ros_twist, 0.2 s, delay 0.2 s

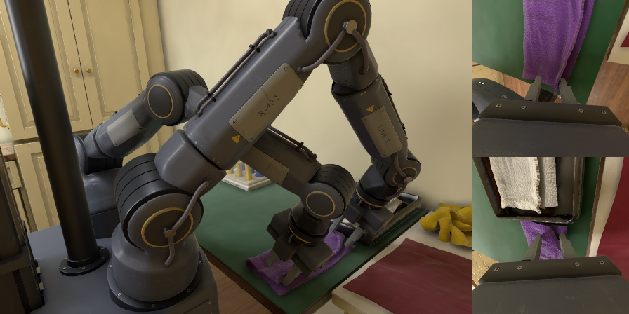R 476 -244 36, -1 47 -88, 1 -88 -47, 36. L 278 -236 35, -1 47 -88, 1 -88 -47, 36. Base. Camera -79 -593 412, 57 78 -27, 79 -61 -7

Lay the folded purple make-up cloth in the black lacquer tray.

right_twist: {linear: {x: 0.007, y: 0.013, z: 0.002}, angular: {x: -0.31, y: -0.01, z: -0.04}}
right_gripper: {position: 0.043}
left_twist: {linear: {x: -0.004, y: -0.002, z: 0.000}, angular: {x: -0.31, y: -0.01, z: 0.00}}
left_gripper: {position: 0.041}
cmd_vel: {linear: {x: 0.000, y: 0.000}, angular: {z: 0.00}}
